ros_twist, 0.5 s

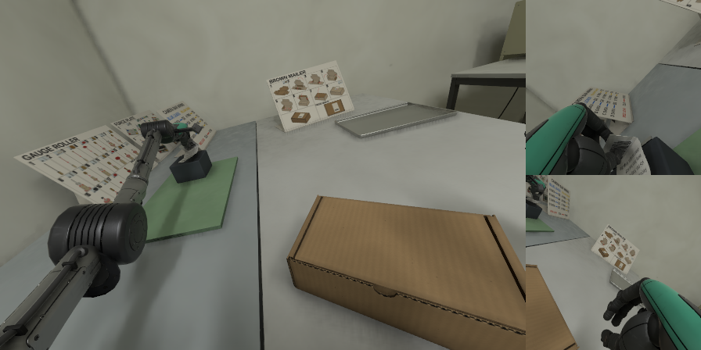R 572 -115 903, 36 22 -91, 78 46 42, 11, tips 15 34 124, 23 60 125, 6 60 126, -10 40 66, -21 39 59. L 809 673 850, 38 40 -83, -77 -37 -52, 0, tips 15 -44 122, 17 -52 124, 6 -45 64, -10 -42 58, -22 -41 52. Base. Head 29 2. Camera 306 44 1032, 74 49 -46, 43 -87 -24

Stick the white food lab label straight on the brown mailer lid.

right_twist: {linear: {x: 0.000, y: 0.000, z: 0.000}, angular: {x: 0.00, y: 0.00, z: 0.00}}
right_gripper: {position: 0.010}
right_thumb: {thumb_x: 0.000, thumb_y: 0.000, thumb_z: 0.000}
right_index: {index_x: 0.000, index_y: 0.000, index_z: 0.000}
right_middle: {middle_x: 0.000, middle_y: 0.000, middle_z: 0.000}
right_ring: {ring_x: 0.000, ring_y: 0.000, ring_z: 0.000}
right_little: {little_x: 0.000, little_y: 0.000, little_z: 0.000}
left_twist: {linear: {x: -0.060, y: -0.016, z: 0.105}, angular: {x: -0.10, y: 0.11, z: -0.05}}
left_gripper: {position: 0.000}
left_thumb: {thumb_x: 0.000, thumb_y: -0.003, thumb_z: -0.002}
left_index: {index_x: 0.000, index_y: 0.002, index_z: -0.002}
left_middle: {middle_x: 0.000, middle_y: 0.000, middle_z: -0.003}
left_ring: {ring_x: 0.000, ring_y: -0.001, ring_z: -0.003}
left_little: {little_x: 0.000, little_y: 0.000, little_z: -0.003}
cmd_vel: {linear: {x: 0.000, y: 0.000}, angular: {z: 0.000}}
head: {pan: 0.00, tilt: 0.00}
